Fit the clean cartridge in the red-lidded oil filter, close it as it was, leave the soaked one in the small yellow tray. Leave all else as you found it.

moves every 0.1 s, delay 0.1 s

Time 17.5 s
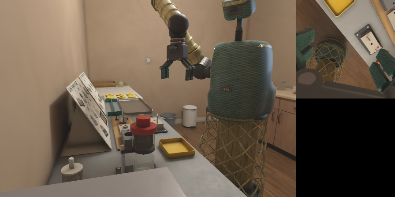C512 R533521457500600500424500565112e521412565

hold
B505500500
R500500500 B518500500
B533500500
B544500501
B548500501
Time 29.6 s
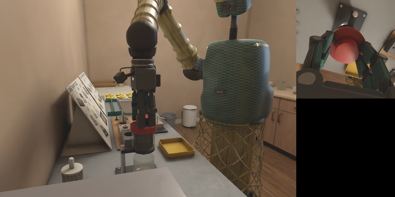C512 R498541381500600500470500595057e510433490

R501499500500553500500
R500500500500553500500
R500500501500553500500e533491487
R501499500500553501500e532493487
R500499500500554501500
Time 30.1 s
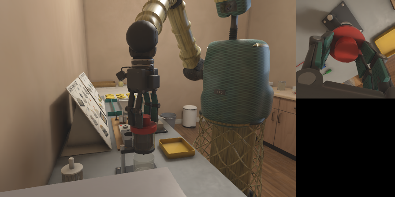C512 R498541381500600500565500576057e527427484

R500500501500554500500
R501500500500553500500e533499486
R501499500501550501500
R500500501501533501500
R500500500500512500500
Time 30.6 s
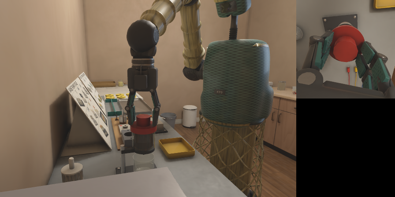C512 R498541381500600500598500481057e545426476

hold
R500500500500500500460
R501500500500500500460
R501500500500500500460
R501500500500500500490
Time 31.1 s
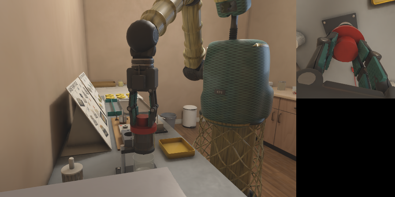C512 R498541381500600500597500476041e547426475

R501500500500497500490
R501500500500479500490e485499507
R501500500500459500500
R501500500500449500500
R501500500500447499500e464501515
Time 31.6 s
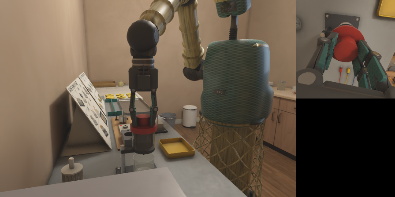C512 R498541381499600500600501506041e542426477

R501500500500447499500
R500500500500447499500
R500500500500447499500e464509515
R500500499500447499500
R500500499500447499500
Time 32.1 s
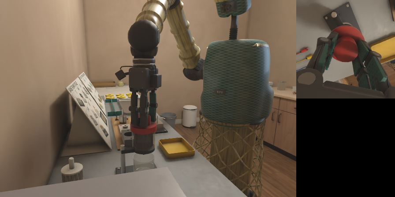C512 R499541382499600500539501592041e524428485

R500500499501447499500e465514512
R499500499501447499500
R499500499501447499500
R499500498501447499500e472518508
R500500498501447500500
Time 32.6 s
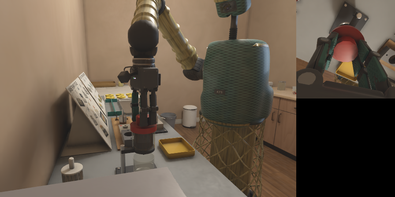C512 R499541382500600499443500582041e507434492

R500500498501447500500e475519506
R500500498500447500500
R500500498500447500500e479519505
R500500498500447500500
R500500497500447500500e481520505
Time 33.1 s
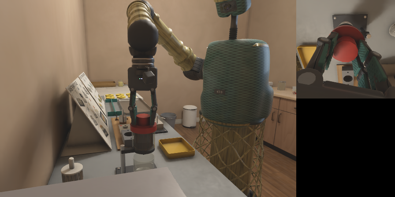C512 R498541382500600500400500507041e494444496

R501500497500447500500
R501500498499448500500e483519504
R501500498499448500500
R501500498499447500500e485519503
R502500498500447499500
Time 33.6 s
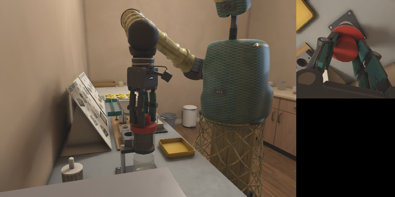C512 R498540382499600501448500414041e485453498

R502500498500447499500e488518502
R502500499500447499500
R502500499500447499500e489518502
R502500500500447499500
R502500500501447499500e491517501
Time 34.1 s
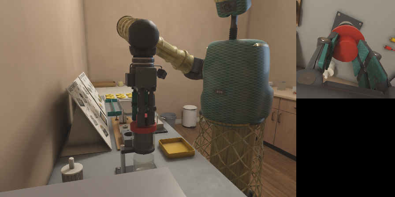C512 R498540382499600500544500410041e479462499

R502500500501447500500
R502500500501447500500e493516500
R501500500501449500500
R501500501501463500500
R501500501501480500500
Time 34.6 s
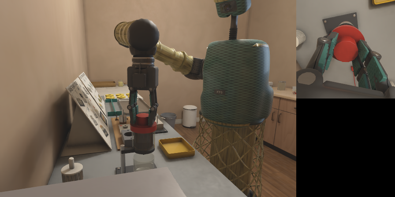C512 R498540382500600499599500485041e475470500

R501499501
R501497501e499502500
hold
hold
hold
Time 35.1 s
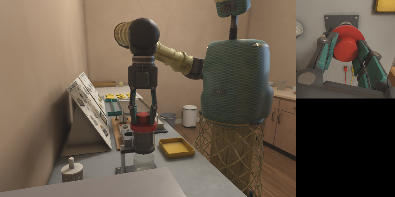C512 R499539382500600500600500496041e474471500

R500493500
R500485500500502500500
R501477501500511500500
R502473500500524500500e507484500
R505476498500537500500e509482499
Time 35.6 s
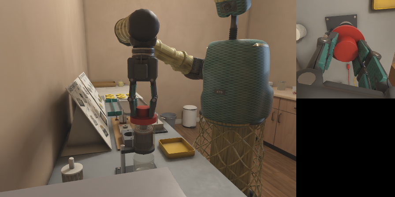C512 R499532382500600500599500484041e476468500

R510482496500546500500e512481497
R520491493500548500500e516481491
R530499489500547500500e519484486
R535506487500546500500e525479483
R537512487499546500500
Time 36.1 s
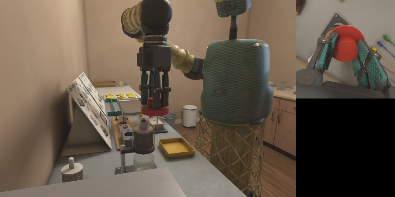C512 R509527378500600500553500415041e483458497

R537516487499547500500
R536521487499548500500
R535525487500548500500e527492478
R534528488500549500500e527495478
R532532489499550500500e529495478
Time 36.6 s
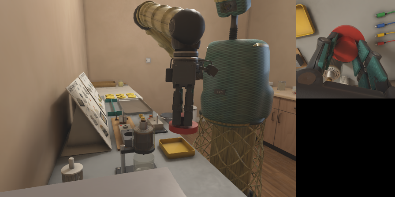C512 R528538371499600501467500406041e498450485

R529535490499550500500e530495478
R526537492499550500500e530497477
R523540492499551500500
R519544494499552499500
R514544496500553500500
